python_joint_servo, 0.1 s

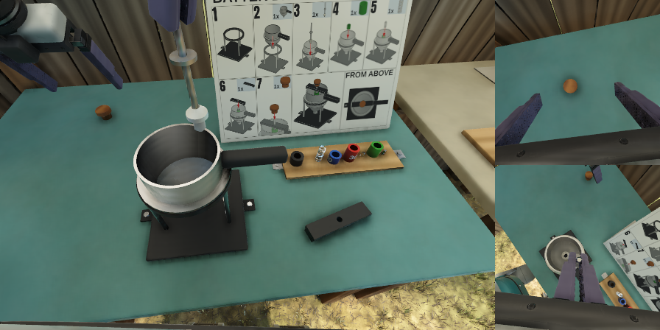R joints 121 10 -64 90 -70 100 37, 355 67 332, 23 31 -92, 82 -58 1, 7. L joints 77 57 -54 97 -111 95 37, 570 361 122, 42 4 -91, 9 -100 0, 128. Torso joints 295. Base. Camera 145 2 397, 61 2 -79, 3 -100 0
right.servo_j([2.111, 0.169, -1.119, 1.575, -1.229, 1.738, 0.639])
right.gripper.move(0.007)
left.servo_j([1.341, 1.003, -0.946, 1.685, -1.937, 1.665, 0.640])
left.gripper.move(0.128)
torso.move(0.295)
base.move(0.000, 0.000, 0.000)

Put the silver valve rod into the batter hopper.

right.servo_j([2.068, 0.130, -1.142, 1.650, -1.263, 1.663, 0.681])
right.gripper.move(0.000)
